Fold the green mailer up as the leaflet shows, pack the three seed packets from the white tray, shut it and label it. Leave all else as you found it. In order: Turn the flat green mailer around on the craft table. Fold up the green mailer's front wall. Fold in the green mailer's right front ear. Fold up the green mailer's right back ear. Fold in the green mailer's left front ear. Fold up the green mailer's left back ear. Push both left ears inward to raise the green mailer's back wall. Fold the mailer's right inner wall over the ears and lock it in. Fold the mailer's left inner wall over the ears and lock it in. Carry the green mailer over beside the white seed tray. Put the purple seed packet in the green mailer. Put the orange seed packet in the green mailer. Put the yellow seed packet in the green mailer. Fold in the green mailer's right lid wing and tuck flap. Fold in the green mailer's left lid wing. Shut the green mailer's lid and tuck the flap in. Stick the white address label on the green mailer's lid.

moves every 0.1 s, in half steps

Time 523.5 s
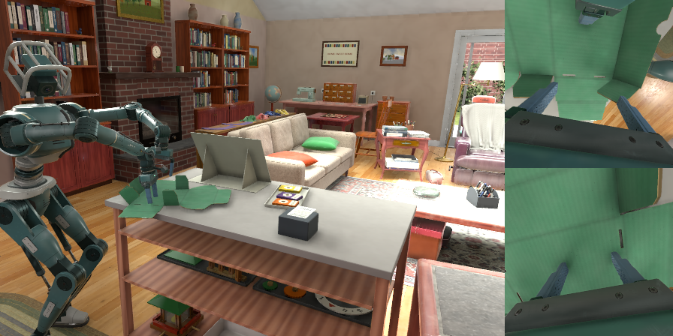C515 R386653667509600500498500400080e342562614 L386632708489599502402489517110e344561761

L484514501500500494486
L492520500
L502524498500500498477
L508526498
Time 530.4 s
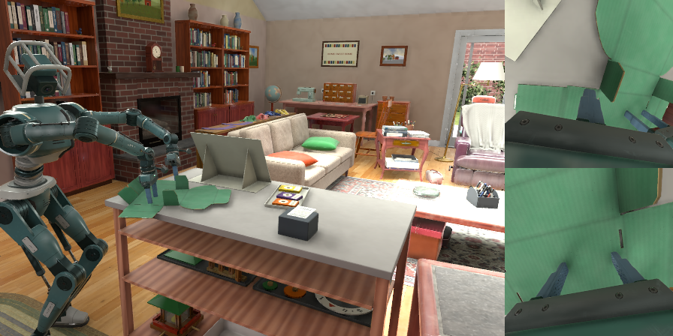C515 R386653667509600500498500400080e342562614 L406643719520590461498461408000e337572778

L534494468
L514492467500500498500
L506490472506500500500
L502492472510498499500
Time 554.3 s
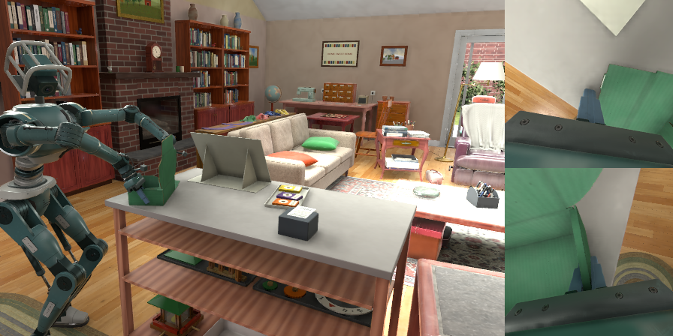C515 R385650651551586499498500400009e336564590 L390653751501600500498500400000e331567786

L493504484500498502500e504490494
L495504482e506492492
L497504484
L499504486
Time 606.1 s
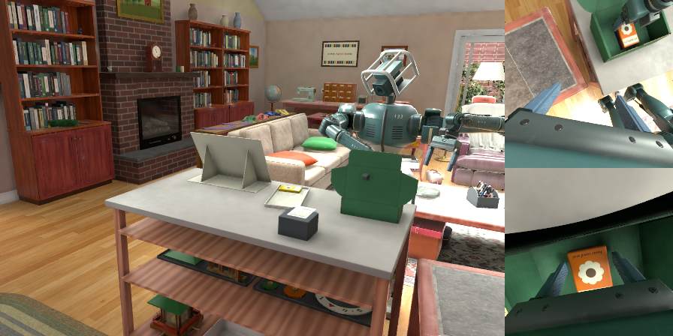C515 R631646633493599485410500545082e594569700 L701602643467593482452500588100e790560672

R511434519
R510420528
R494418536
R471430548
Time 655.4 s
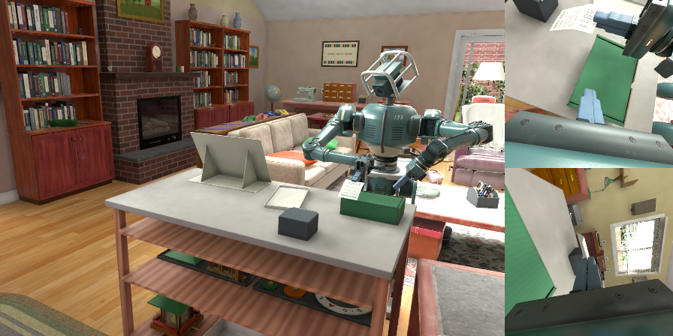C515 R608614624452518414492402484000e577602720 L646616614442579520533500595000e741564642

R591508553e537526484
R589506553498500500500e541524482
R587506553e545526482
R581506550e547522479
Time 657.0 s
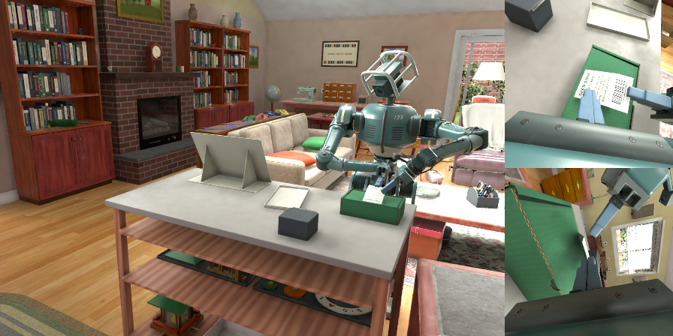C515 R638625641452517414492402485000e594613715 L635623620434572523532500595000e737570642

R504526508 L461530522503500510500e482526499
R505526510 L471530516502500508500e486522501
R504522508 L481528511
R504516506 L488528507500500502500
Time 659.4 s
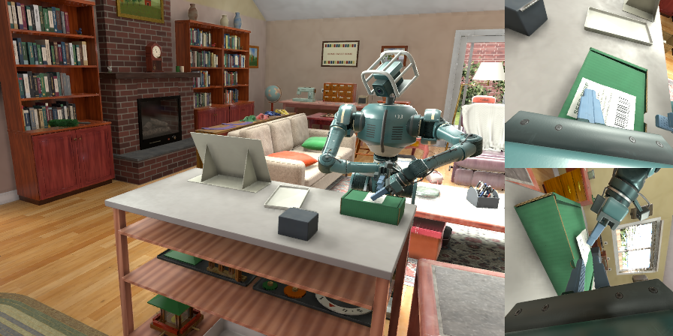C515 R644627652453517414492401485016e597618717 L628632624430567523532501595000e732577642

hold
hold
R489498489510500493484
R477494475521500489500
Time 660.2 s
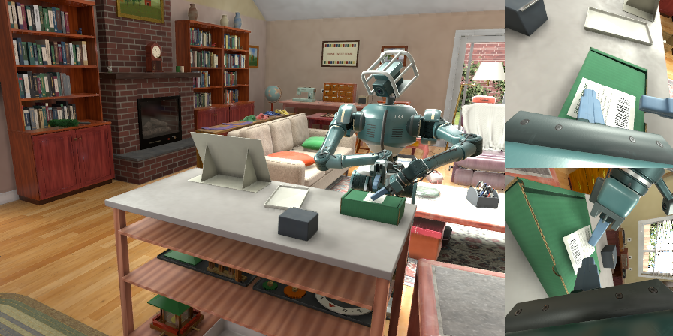C515 R636626643457547423477412459000e593615717 L628632624430567523532501595000e732577642

R460512456533500482500
R462516458531500482500
R470524468523500487500
R481530477514500491500
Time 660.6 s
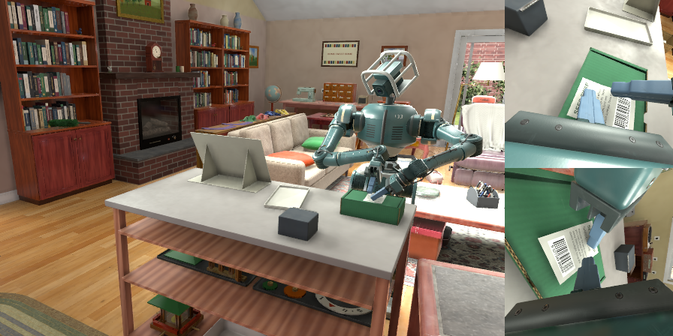C515 R629629636463564433469423444000e591612716 L628632624430567523532501595000e732577642

R491534486508500496500
R496532494
R500520498
R500518498
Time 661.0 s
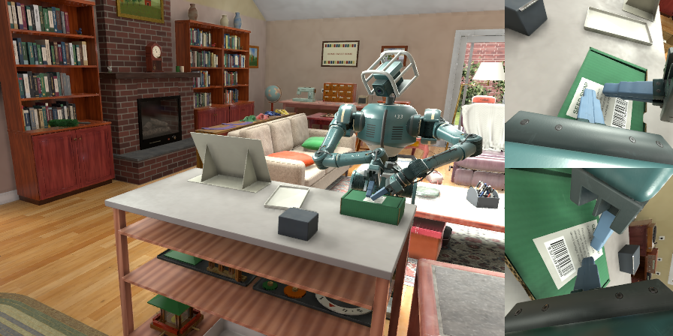C515 R628633634464566434467425442000e591613717 L628632624430567523532501595000e732577642

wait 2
R502512502
R504510506
R509508516
R515510525
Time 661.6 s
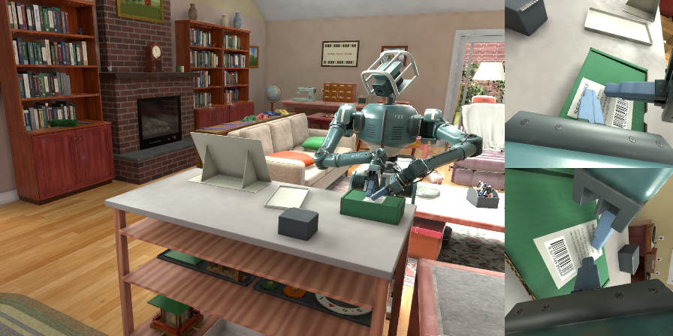C515 R628632634464566434467425443000e591613717 L628632624430567523532501595000e732577642

R520510533
R520510535
R520510537
R520510535
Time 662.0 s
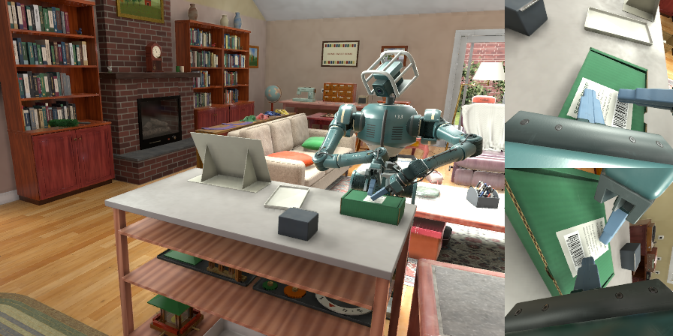C515 R631633640464566434467425443000e592615718 L628632624430567523532501595000e732577642

R520508535
R520508531
R513508519
hold
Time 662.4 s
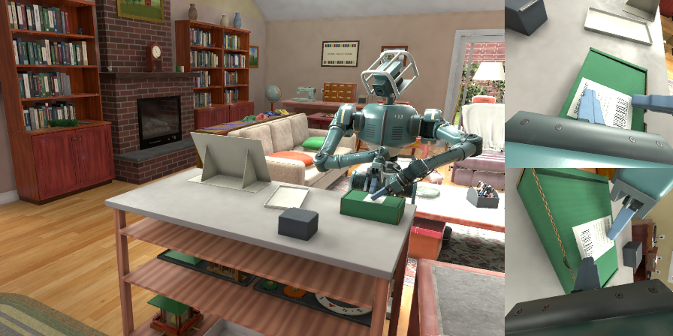C515 R635633646464566434467425442000e592617719 L628632624430567523532501595000e732577642

hold
R505490510
R507472516502498500540 L504516502
R501454518500500500540 L504502502
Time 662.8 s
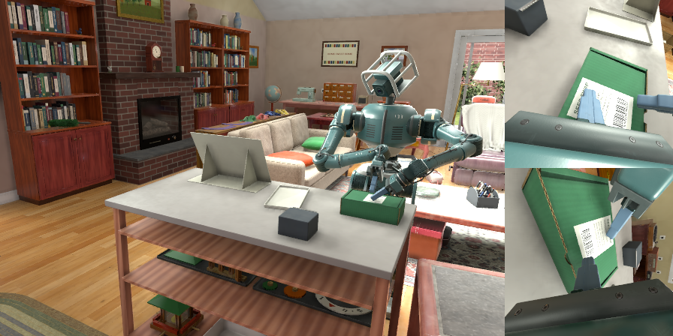C515 R636631648464567435468426441000e592616719 L628632624430567523532501595000e732577642

R493448526500500500540 L506482500500500496540
R482440539500500500540 L520460503500500498540
R471434552e449444491 L540444506500500500540
R467432556e421386480 L565442509500500500540e569460508
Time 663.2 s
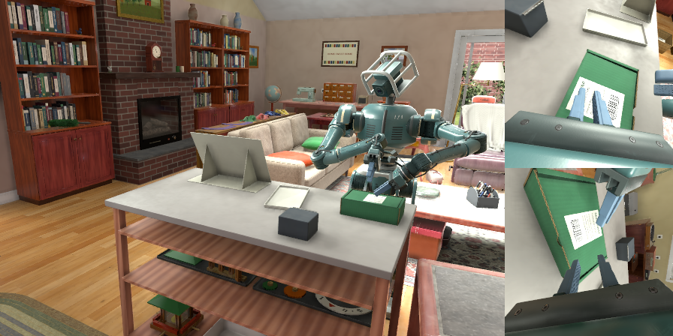C515 R632618656465567434468425441037e587610717 L633625624431568524532500595019e738573642

R465436552500502498500e421366486 L581444512
R470450544e446392499 L589446515
R480468531e466432506 L583450516
R489484517e484468505 L565460511
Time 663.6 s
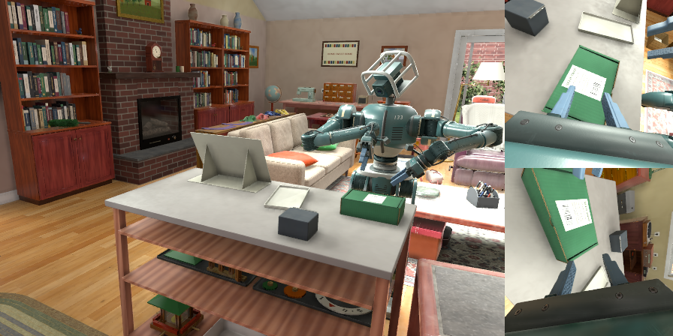C515 R626607666464567434468425442050e574588716 L650613627430568523532501595050e755566646

R496496504e496488500 L546472507
Re504498498 L524486503
hold
hold
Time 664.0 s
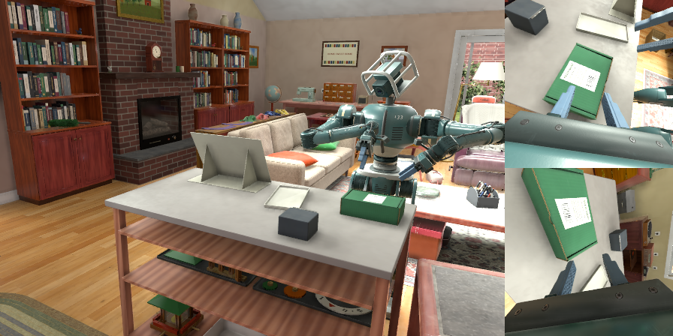C515 R626606666464567435467426442050e574587716 L657609628431568523532500595050e761565648

hold
R500500500
hold
R500500502
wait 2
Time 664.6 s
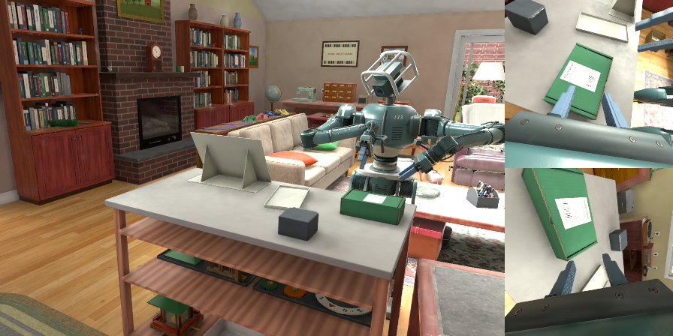C515 R626606667464567435467426442050e574587716 L656609628431568524532500595050e761565648

R500500500
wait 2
L488510497500502498471
L474520493500506496500
L453534489498510496500
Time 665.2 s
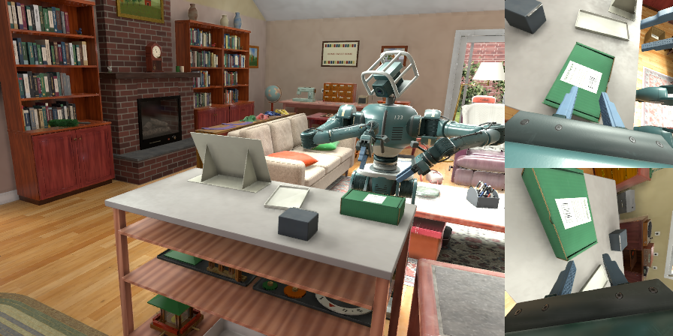C515 R626606667464567435467426442050e574587716 L653612627433569526535500594036e758565647

L441544483498514494500
L433552482498514494500
L429552482496514494500
L437550483496514494500e411518489
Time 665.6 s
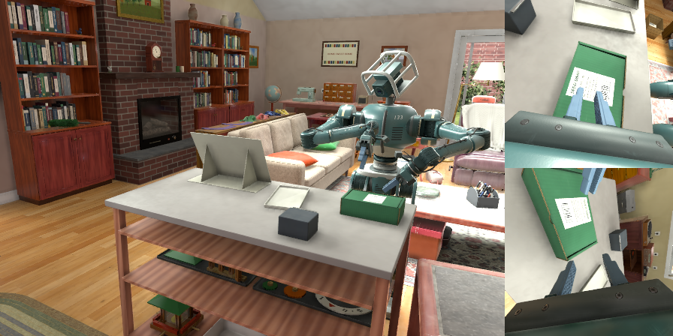C515 R626606667464567435467426442050e574587716 L640622624438572531544500590021e739571642

L447546489498510494500
L468542494498506496500
L484536499
L496528500
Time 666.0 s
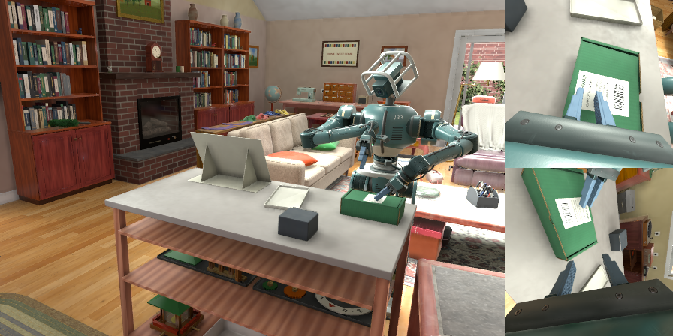C515 R626606667464567435467426442050e574587716 L632631622442574533549499587021e727575641

L498520502
L500514500
hold
hold
L500494502
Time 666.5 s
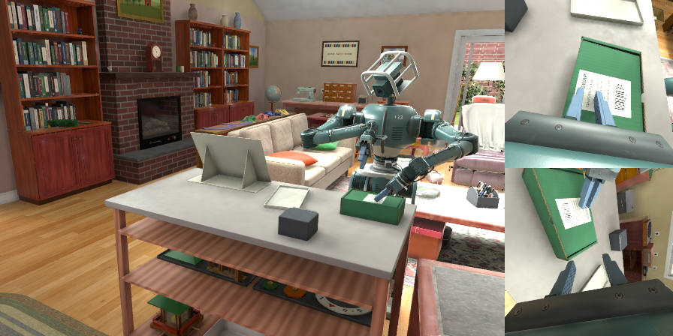C515 R626606667464567435467426442050e574587716 L632632622441574532549500587021e727576641

L504476502500500498529
L518454501
L538444502e544466500
L562442503e564460505
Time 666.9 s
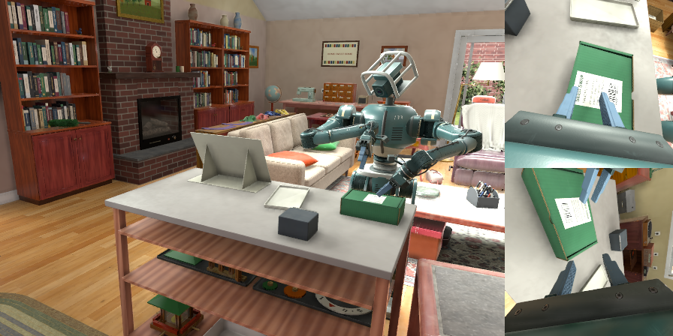C515 R626606667464567435467426442050e574587716 L636624623442575532549500587044e732571641

R500500500 L578444506
L585446507502500500500
L581448508
L564460507
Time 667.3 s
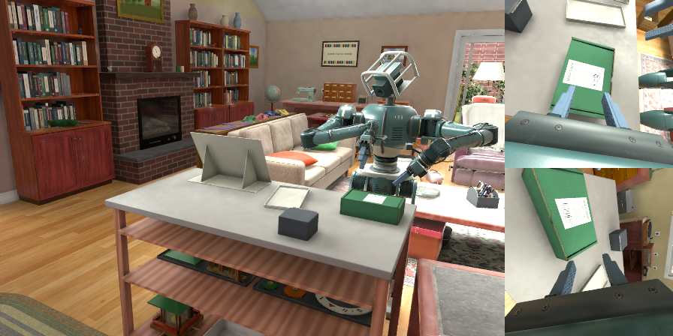C515 R626606667464567435467426442050e574587716 L651614624441574532548500588050e749565644

L544472504
L522484501
hold
hold
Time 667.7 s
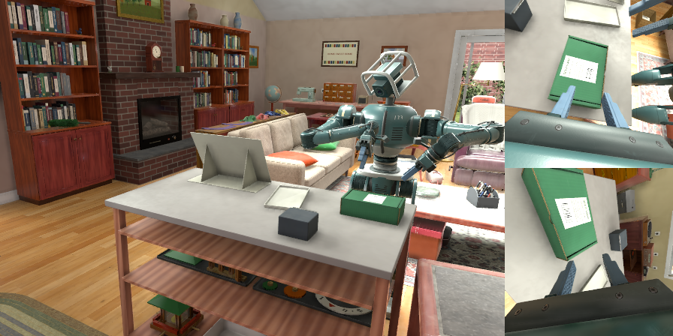C515 R626606667464567435467426442050e574587716 L659608625441574533549500587050e755564646

hold
hold
hold
hold
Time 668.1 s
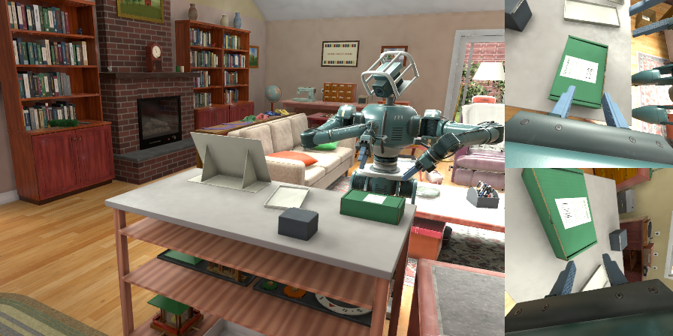C515 R626606667464567435467426442050e574587716 L659608625442574533549500587050e755564646

hold
hold
hold
hold
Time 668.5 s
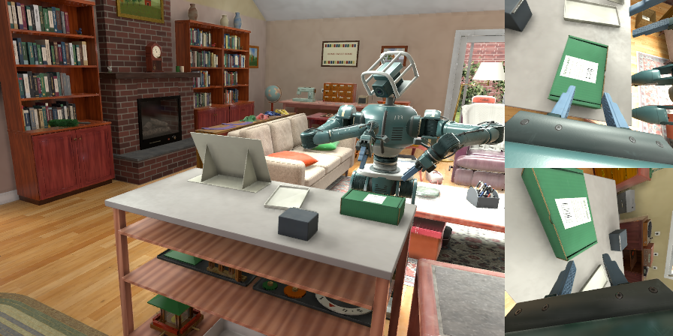C515 R626606667464567435467426442050e574587716 L659608625442574533549500587050e755564646

done
